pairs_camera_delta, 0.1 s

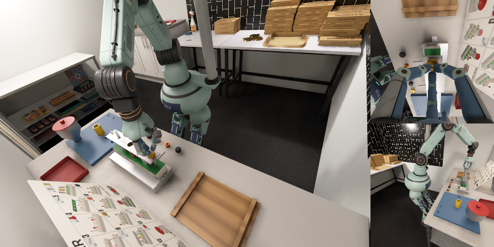R -124 87 570, 17 74 65, -92 36 -18, 6, tips 0 -12 146, 9 5 145, -10 6 145. Base. Camera 1397, -17 -74 -65

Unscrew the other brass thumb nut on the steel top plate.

position x=+0 y=+0 z=+0 rotation rx=+3.9 ry=+18.3 rz=+16.5 grip=-1 thumb thumb_x=+0 thumb_y=-1 thumb_z=+1 index index_x=+2 index_y=+1 index_z=+2 middle middle_x=-2 middle_y=+1 middle_z=+2
